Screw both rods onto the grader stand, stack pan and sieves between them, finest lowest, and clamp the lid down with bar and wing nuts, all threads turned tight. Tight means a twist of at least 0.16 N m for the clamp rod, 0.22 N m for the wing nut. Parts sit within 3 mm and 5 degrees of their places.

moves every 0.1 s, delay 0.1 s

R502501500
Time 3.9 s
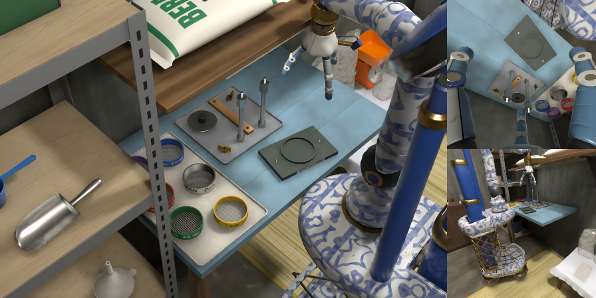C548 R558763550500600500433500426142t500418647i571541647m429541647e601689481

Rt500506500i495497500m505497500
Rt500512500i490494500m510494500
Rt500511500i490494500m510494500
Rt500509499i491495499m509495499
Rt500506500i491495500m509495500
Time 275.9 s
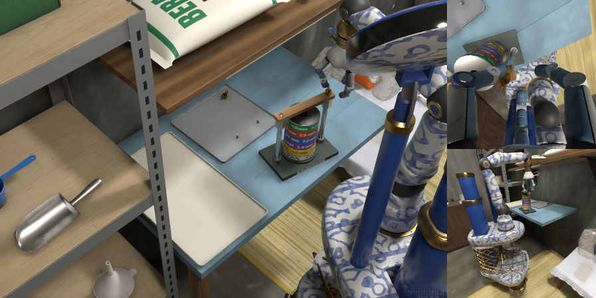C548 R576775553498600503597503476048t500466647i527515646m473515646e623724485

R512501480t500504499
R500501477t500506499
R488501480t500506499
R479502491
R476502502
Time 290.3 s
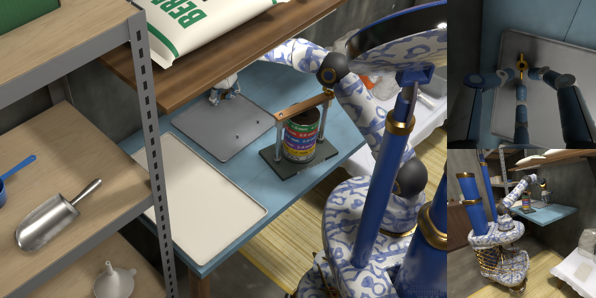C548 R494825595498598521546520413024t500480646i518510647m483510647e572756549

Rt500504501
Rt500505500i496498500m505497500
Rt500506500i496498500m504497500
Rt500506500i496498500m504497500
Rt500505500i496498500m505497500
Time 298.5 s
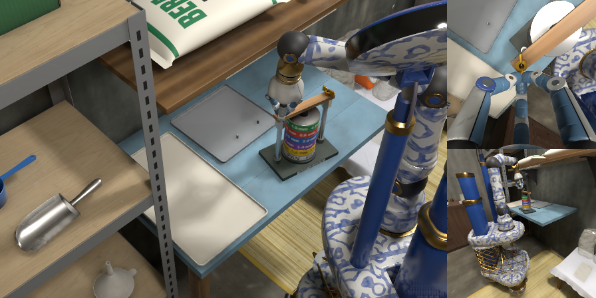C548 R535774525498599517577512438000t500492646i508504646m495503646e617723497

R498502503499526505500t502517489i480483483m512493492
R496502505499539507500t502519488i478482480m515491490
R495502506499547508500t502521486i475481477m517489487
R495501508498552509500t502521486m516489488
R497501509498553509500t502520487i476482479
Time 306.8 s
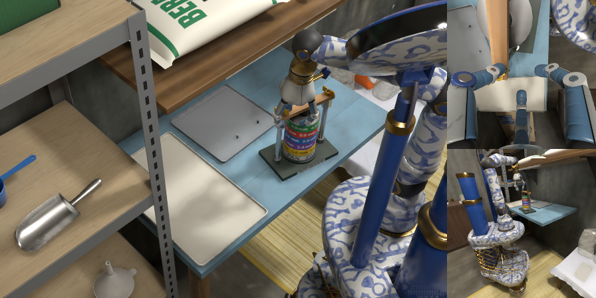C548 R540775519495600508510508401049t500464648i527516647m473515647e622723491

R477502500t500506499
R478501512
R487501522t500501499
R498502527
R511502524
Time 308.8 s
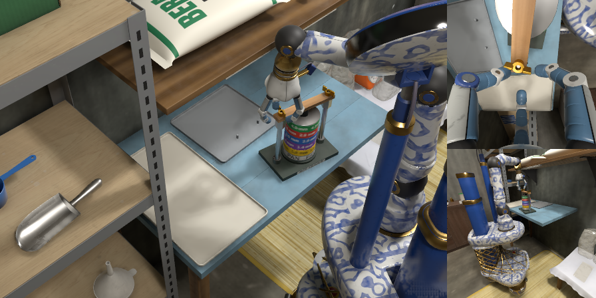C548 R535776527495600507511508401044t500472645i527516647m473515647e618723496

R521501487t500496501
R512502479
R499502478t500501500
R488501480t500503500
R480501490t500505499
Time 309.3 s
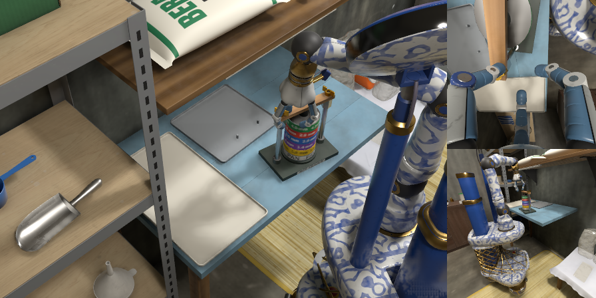C548 R540776519495600508510508401049t500464648i527516647m473515647e622723491

R476502501t500506499
R481502511t500504499
R490502516
R497501513
R500502508t500497500
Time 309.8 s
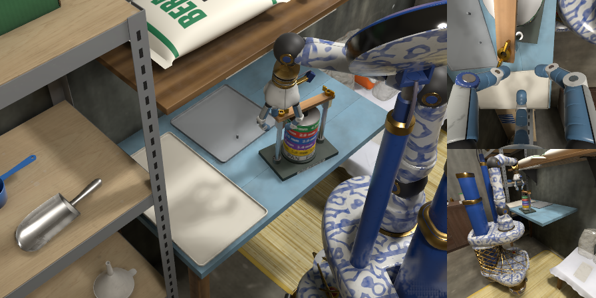C548 R531776520496600508510508401043t500472646i527516647m473515647e615723498

hold
Rt500496501
Rt500495501
R502501503t500495502
R502501508
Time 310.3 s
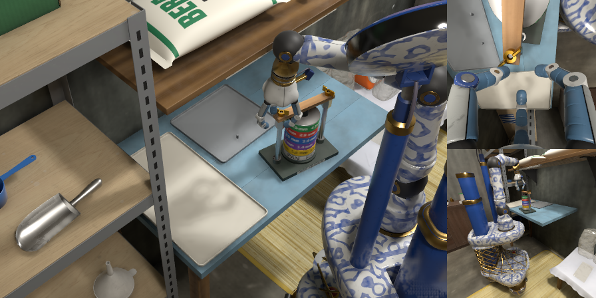C548 R531776521495600508511508401045t500471646i527516647m473515647e615723498

R504501513t500496501
R507502515t500496501
R509502512
R507501507
R503501504
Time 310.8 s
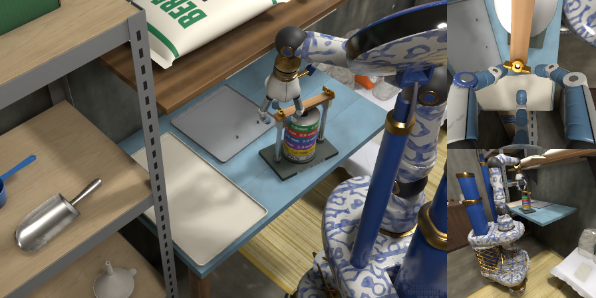C548 R533776526495600507511508401047t500468647i527516647m473515647e616723498

hold
Rt500499500
R502500501t500504500i497498500m503498500
R501495501t500511499i492496500m508496500
R501490501500502500500t500514499i490494500m510494500
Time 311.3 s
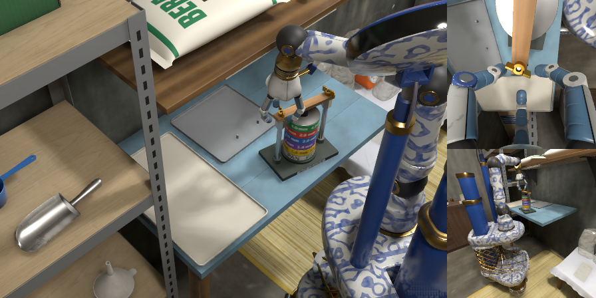C548 R533776526495600508511508401044t500468647i526515647m474515647e615723498

R503489505500510502500t500505499i496497499m504498499
R506491509500519504500t500510496i487493494m512493494
R510495515499530506500t500510496i486492494m513492494
R511500517499535506500t500511496i488493494m512493494
R508507512499524504500t500496503i505503504m495503504
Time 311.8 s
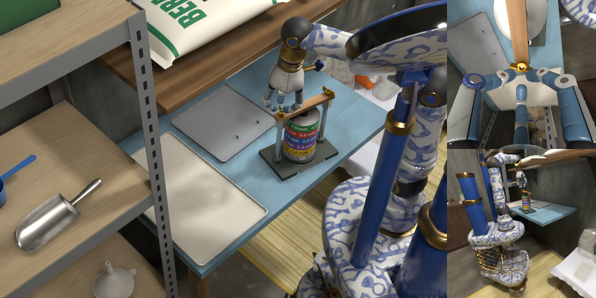C548 R535771530492599509477507403008t500486643i509506642m490506642e618723496

R504512506t500497502i503502503m497502503
R502513502t500505499i494496498m506497498
R502510501500500500500t500498501i504502502m496502502
R502506501t500496502m494503503
Rm492505504
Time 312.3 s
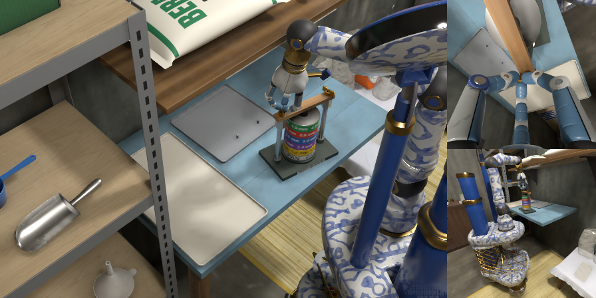C548 R536775532490599510463506407010t500486645i510505644m488506644e619723494

Ri507504503
Ri508504504m499501501
R501503501499505500500i509504504m501500500
R502503500497525503500i510505505
R504504499495545505500i511506505
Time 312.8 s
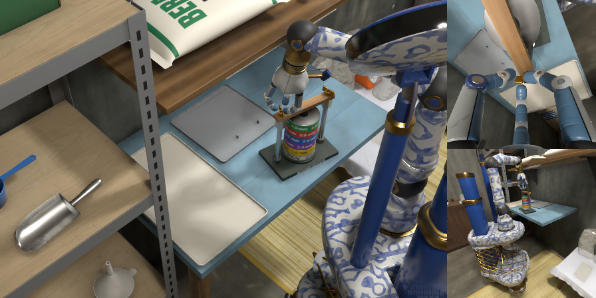C548 R536775532491599510457505410017t500481647i511506644m483510647e619723494

R505504498494554506500i512507506
R504505498494554505500i513508506e495500496
R503505498495542504500i514509506
R502504498497530503500i515511507
R501504499497525502500i516512507
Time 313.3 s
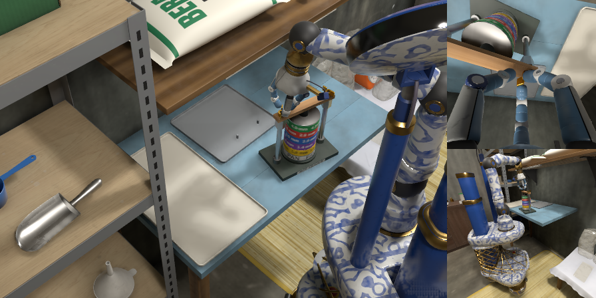C548 R538775531490599510404493473017t500481647i511505643m484510647e619723490

R501504499497524502500i517513507m500498499
R500505499497524502500i518513507
R500505498497524502500i518514507
R500505499497524502500i519515508m501497499
R500505499498524503500i519516508
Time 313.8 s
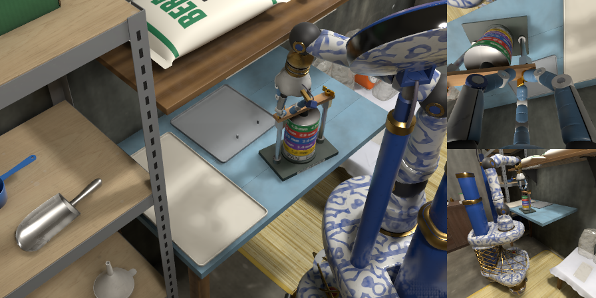C548 R538775530491599510402489516019t500481647i513505644m483511647e618723489

R499505499498524503500i520517508
R499505499497523502500i520518508m501495499
R499505499497524502500i521519508m502494499
R498505499497524503500i521520508
R498505499497524503500i522521508m502492499
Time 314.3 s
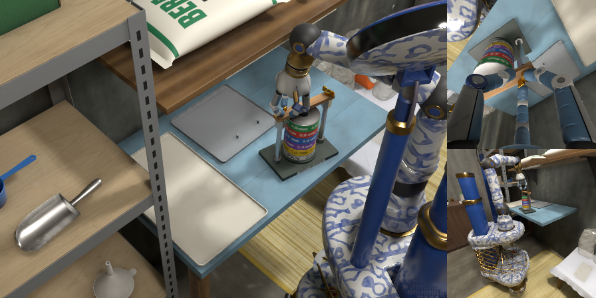C548 R538775529491599510418487556020t500481647i514505645m483513647e618724488

R498505500497524502500i522522507
R498504500498525502500i513518503m503490498
R500502499498524502500i492497497
R501502498497524503500i484487495m503490497
R501502499497524503500i483486495
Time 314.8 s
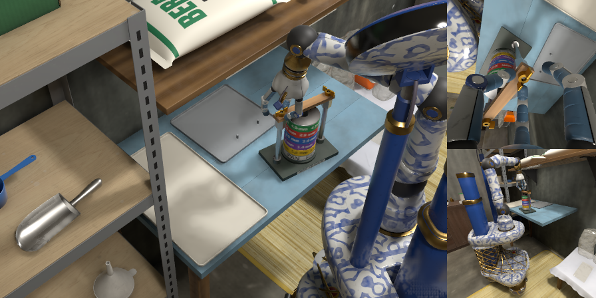C548 R536776528491599511450486585035t500481647i530521651m483514648e617724487

R501502498497524502500m504487496
R501502498497524502500
R501502497497524503500m504485496e494501498
R501502497497522503500m504485496
R502502497498514501500m504484495
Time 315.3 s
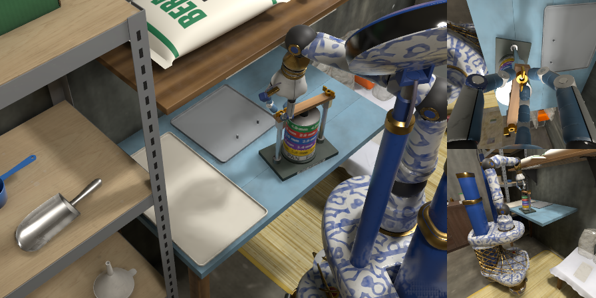C548 R535776529490599511486488598024t500481647i517510647m485516647e615724486

Rm504483495
R502502497499501500500m503481495
Rm503481495
R501502497499498500500m502480495
R502502496500491499500m502479495
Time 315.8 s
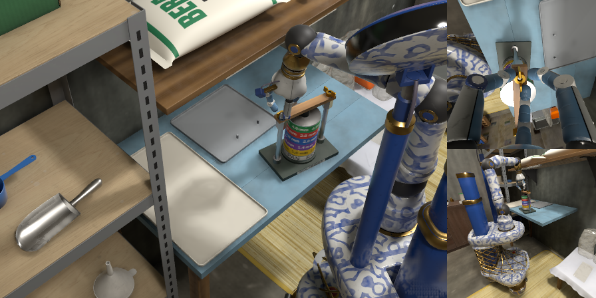C548 R535776529491599510498489599023t500481647i516510647m486516647e615724486

R503501495501484499500m502478495
R503499494502478498500m502478494
R503495494502475498500m502478494
R503490496502480498500m503480494
R504486498502487499500
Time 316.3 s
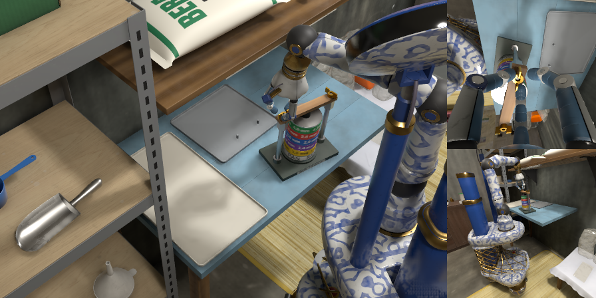C548 R535774527489599510465487593022t500481647i516510647m482506647e616724486

R504488499501493499500m504485494
R504492499500496499500
Rm500509503
R502501502500499500500m498516505
Rm498516505
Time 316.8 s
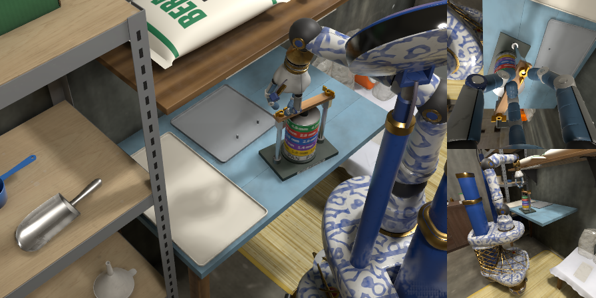C548 R536769526489599511456486589019t500481647i516510647m486496643e617724486

Rm498509502
R501502503500499499500
R498503507500494498500
R495505510500490498500
R496507510500491499500
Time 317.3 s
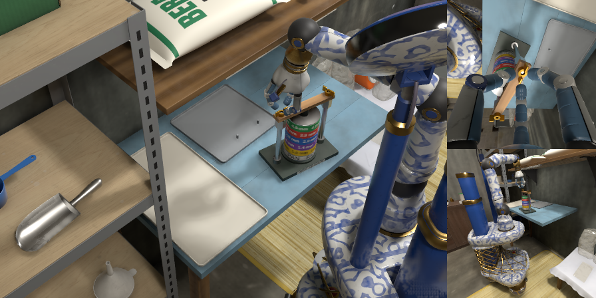C548 R535770528490599510451486586021t500481647i516510647m484509646e616724490

R498510506501494499500
R501511503
R502511502500499500500
R502509502
R502508502
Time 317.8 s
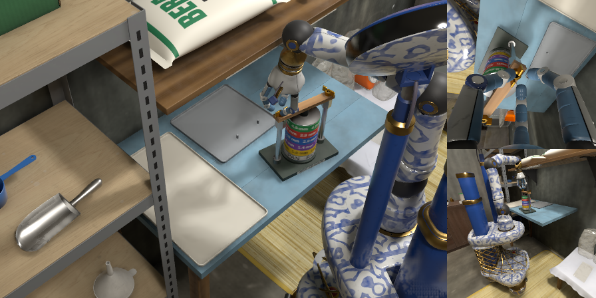C548 R534774530491599510444486582021t500481647i516510647m484509646e615723491

hold
hold
hold
R502502502498515501500
R502502503497529503500
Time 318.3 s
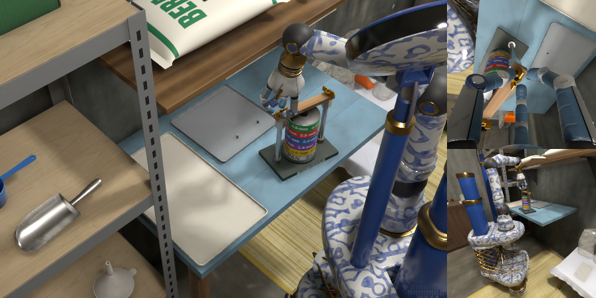C548 R534775530490599510446486583021t500481647i516510647m484509646e615723491

R503502504496536504500
R503501504496536504500
R503501504497532503500
R503502503497527503500
R504502502497524503500
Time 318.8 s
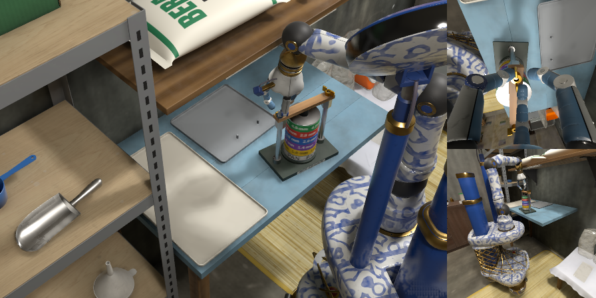C548 R534775531491599510498490599022t500480647i516510647m485511646e614724491

R503502503498523502500t500503499
R503502503498524502500m496497501
R503502503498523503500t500505499m494495502
R502502503498518502500m492494502
R501502503499513501500t500507498m490493502
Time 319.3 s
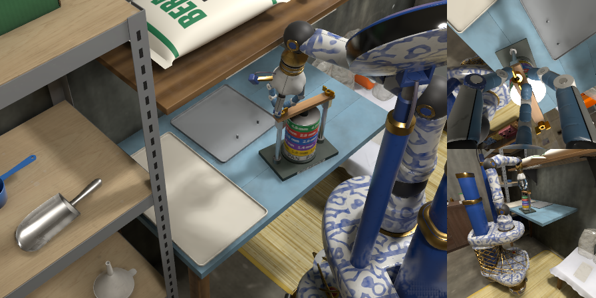C548 R535775531490599510543495590023t500478648i516510647m491515645e614724489

R501501501501495500500m489492502
Rt500508497m488492502
Rt500508497m487491502
R502502502500500500500t500509497m488491502
Rt500509496m487490501
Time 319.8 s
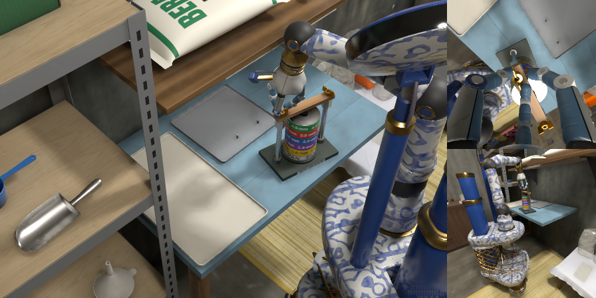C548 R535775531490599510540495592023t500479648i516510647m489515646e614724488

Rm487489501
Rt500510495m486489501e501498511
R502501501t500510496m485488502e503498515
Rt500511496e503498515
R502501501500501500500t500509496i501501500m482488502
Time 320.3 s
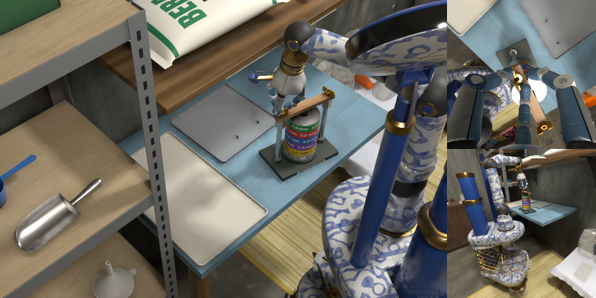C548 R535775531490599510539495592023t500479647i516510647m488514646e615723491

R501501501501492499500t500503496i506503500m476490501e500499513
R500500501502480498500t500496496i511506499m469493499
R500497500503473498500t500488497i515508500m462497498
R501492498503471497500t500486498i512507500m466498496
R500487499503477498500t500488501m495506499
